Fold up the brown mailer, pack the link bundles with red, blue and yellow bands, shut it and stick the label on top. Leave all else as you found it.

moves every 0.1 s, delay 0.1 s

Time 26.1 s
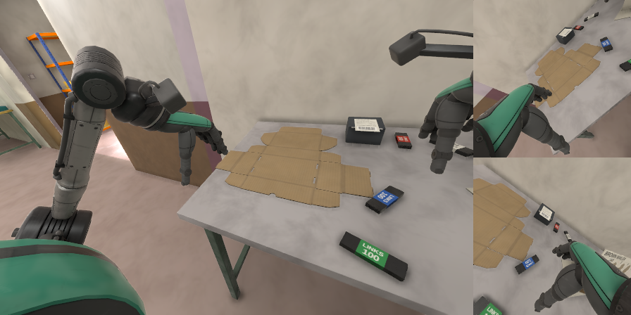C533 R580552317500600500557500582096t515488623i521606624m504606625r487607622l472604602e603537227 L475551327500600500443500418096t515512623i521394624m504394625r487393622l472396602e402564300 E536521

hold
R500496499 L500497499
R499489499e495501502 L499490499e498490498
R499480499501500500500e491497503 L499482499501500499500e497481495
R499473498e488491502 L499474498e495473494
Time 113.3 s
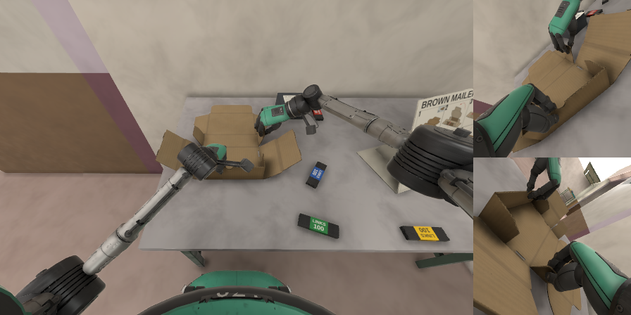C551 R526621377482595526402484491000t516539624i523552625m504550625r487548622l472549610e580557293 L486619333501600505490506401000t515460624i522448626m504449625r487451622l472451609e423599251 E500546

hold
hold
Ri502483492r502493496
L500514500499500500500
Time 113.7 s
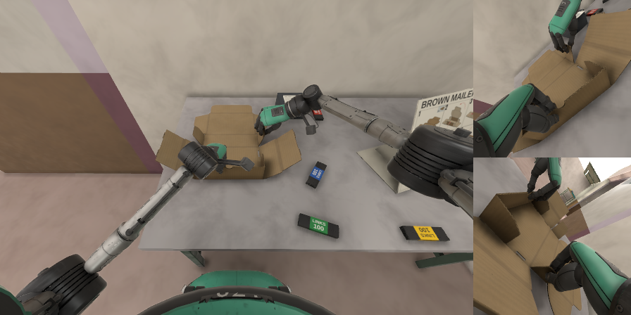C551 R526621376482595526402484491000t515539624i517551625m504550625r487548622l472549610e580557293 L486619333501600505490505401000t515460624i522448626m504449624r487451622l472451610e424599251 E500546

R499501498500501499500t503530485i501484492m500493496
R497496491502501498500t501529486i497486493m500494497r501495497
R496493485505501496500t501528487i498487494
R495493481509502494500i501486494e535486486
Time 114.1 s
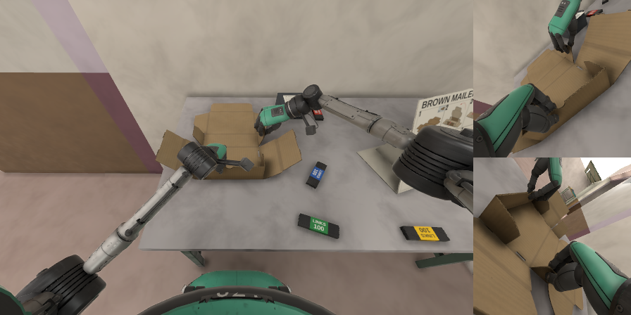C551 R526620374485595529401487492000t514539624i518551625m503551625r488549622l472549610e587556291 L486619333501600505490505401000t515460624i522448626m504449624r487451622l472451610e424599251 E500546

R494496479511503493500e533484486
R493500477511503494500t503527487i500487494 L499513501
R493504476512503495500
R494507477513503495500
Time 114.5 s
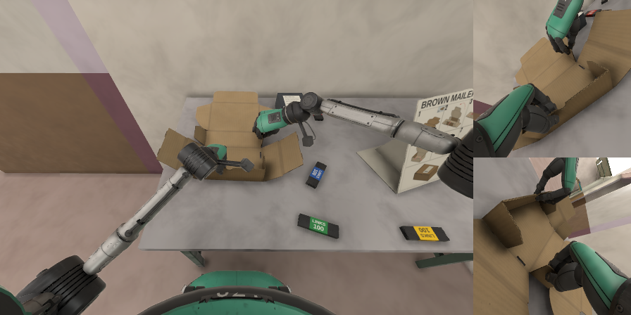C551 R524618368495590544400497494000t514538624i520551625m503550625r488549622l472549610e598551286 L486619332501600504489505401000t515462624i522450625m504450624r487451622l472451610e423599251 E500546

R495510477514502497500
R496512477514501499500
R498516477513500500500
R498519478513500501500 L499513502
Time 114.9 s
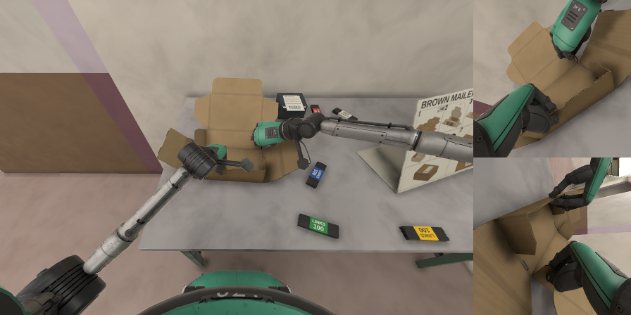C551 R524620360500578563400502497000t512538624i520551625m503550625r488549622l472549610e605549281 L486619332501600504489504401000t515462624i522450625m504450624r487451622l472451610e423599251 E500546

R498520482511500500500
R498519489508501499500t507527488m501495498r501495497
R499517496505502498500
R499518500503503497500
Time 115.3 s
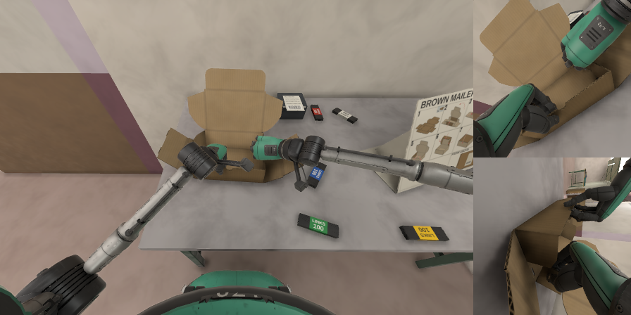C551 R523624355501566575400503498000t512539623i520552625m503550625r488549621l472549610e607561273 L486619333501600505489505401000t515462624i522450625m504450624r487451622l472451610e423599251 E500546

R500519502502503497500t508526488m501494497r500496498l501499499
R501520503502503497500
R503520505502503496500t508525489i499483493
R503520506501504496500t505524489m501492496r501498499
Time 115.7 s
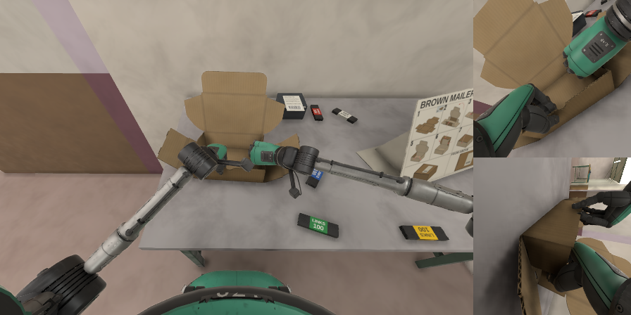C551 R522627355505562578400507501000t513541623i520554626m504551625r487548621l472549609e606566271 L486619333501600505489505401000t515462624i522450625m504450624r487451622l472450610e424599252 E500546

R504515508503503497500
R504509507505502499500
R506508507505502499500
R505509507
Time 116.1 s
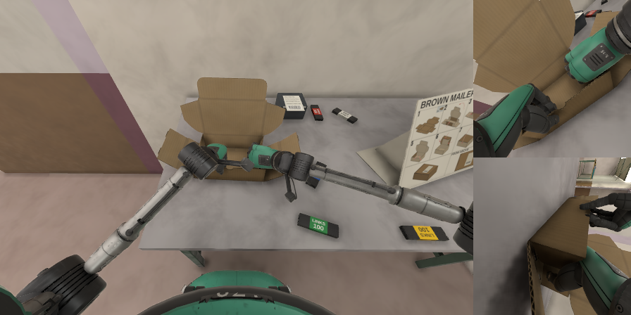C551 R521629355509557582400509504000t513542622i516554626m504552626r488549621l473548609e604572268 L486619333501600505489505401000t515461624i522450625m504450624r487451622l472451610e424599252 E500546

R505509507
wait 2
L498512501t502482493i499509496m500504498r501503499
L498510501t500501500i500501500m500501500r500501500l500501500
L498509501i500499500m500499500r500499500l500499500
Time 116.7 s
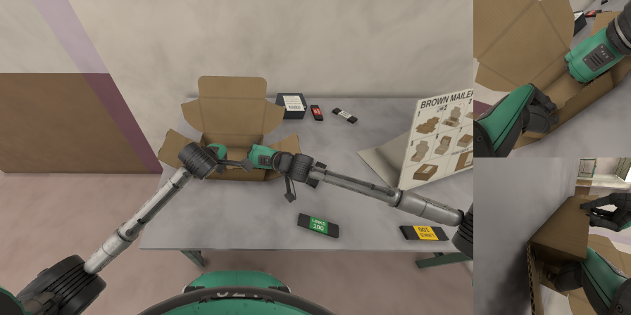C551 R521629355509557582401509505000t513542622i516554626m504552626r488549621l473549609e604572268 L486619333501600505489505401000t515462624i522449626m504449624r487451622l472451610e424599252 E500546

L499506501t500501500i499499500m500498500r500498500l500498500e497499500
L500496500t500501500i500497500m500498500r500497500l499497500
L499486498t500502500m500497500r500497500l500496500
L499477498500501500500t500508500i500490499m500491500r500489499l500488500
